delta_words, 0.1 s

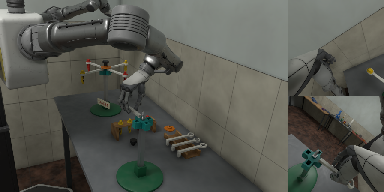R -25 436 911, -4 100 -3, -85 -5 -53, 21, tips 15 32 134, 26 69 135, 6 69 135, -11 45 67. L -163 274 1639, 0 100 0, -80 0 -60, 104, tips 9 10 133, 25 -112 135, 7 -113 135, -11 -113 131. Base. Camera 705, 2 39 92, 100 -5 0

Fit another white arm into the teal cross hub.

R right 2 up 24 away 1 tipaway 0 open 1t500499500i500500500m501501500r500499504 L right 0 B500500500
